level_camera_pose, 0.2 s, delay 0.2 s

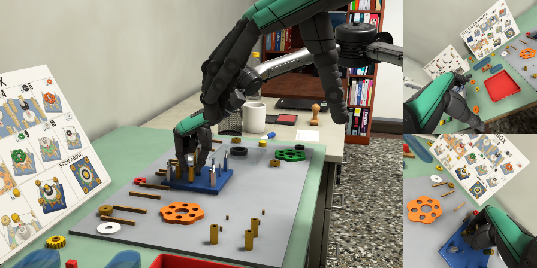R -20 349 933, -2 100 -2, -100 -2 1, 2, tips 15 34 125, 16 56 126, 7 45 63, -10 42 56, -22 42 51. L 74 101 434, 0 100 0, 98 0 -22, 96, tips 15 12 123, 21 -106 124, 4 -106 125, -13 -107 122, -28 -104 102. Base. Camera 408, 0 28 96, 100 -1 0
R495587483498600498400498501002t500500500i500500500m500500500r500500500l500500500 L518525359500600500598500478096t500500500i500500500m500500500r500500500l500500500 B500500500

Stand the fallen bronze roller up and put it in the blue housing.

R495589483498600498400498501000t501515495i502485494m500499500l501499501
